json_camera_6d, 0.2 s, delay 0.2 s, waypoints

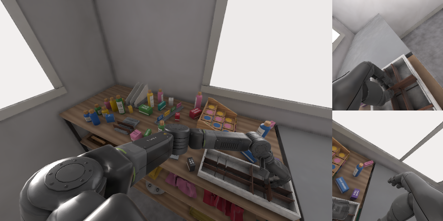R 506 15 294, 1 80 60, 67 -45 59, 96, tips 15 -12 123, 21 106 124, 4 106 125, -13 107 122, -28 104 102. L 444 310 530, 8 81 57, -91 -17 37, 0, tips 15 -39 124, 24 -52 125, 7 -53 125, -10 -43 56, -22 -42 51. Base. Head 42 36. Camera 641, -1 -80 -60
{"right": {"position": [0.506, 0.015, 0.294], "rotation": [-0.744, -0.395, 0.539, 0.668, -0.452, 0.591], "gripper": 0.096, "thumb": [0.015, -0.012, 0.123], "index": [0.021, 0.106, 0.124], "middle": [0.004, 0.106, 0.125], "ring": [-0.013, 0.107, 0.122], "little": [-0.028, 0.104, 0.102]}, "left": {"position": [0.444, 0.310, 0.530], "rotation": [-0.401, 0.554, -0.729, -0.912, -0.171, 0.372], "gripper": 0.000, "thumb": [0.015, -0.039, 0.124], "index": [0.024, -0.052, 0.125], "middle": [0.007, -0.053, 0.125], "ring": [-0.010, -0.043, 0.056], "little": [-0.022, -0.042, 0.051]}, "base": [0.000, 0.000, 0.000], "head": [0.732, 0.630]}

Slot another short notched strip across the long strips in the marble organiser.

{"right": {"position": [0.506, 0.014, 0.294], "rotation": [-0.744, -0.393, 0.541, 0.668, -0.451, 0.591], "gripper": 0.096, "thumb": [0.015, -0.012, 0.123], "index": [0.021, 0.106, 0.124], "middle": [0.004, 0.106, 0.125], "ring": [-0.013, 0.107, 0.122], "little": [-0.028, 0.104, 0.102]}, "left": {"position": [0.443, 0.315, 0.534], "rotation": [-0.402, 0.554, -0.730, -0.912, -0.173, 0.371], "gripper": 0.000, "thumb": [0.019, -0.060, 0.116], "index": [0.021, -0.040, 0.121], "middle": [0.005, -0.045, 0.121], "ring": [-0.010, -0.043, 0.056], "little": [-0.021, -0.041, 0.051]}, "base": [0.000, 0.000, 0.000], "head": [0.732, 0.630]}
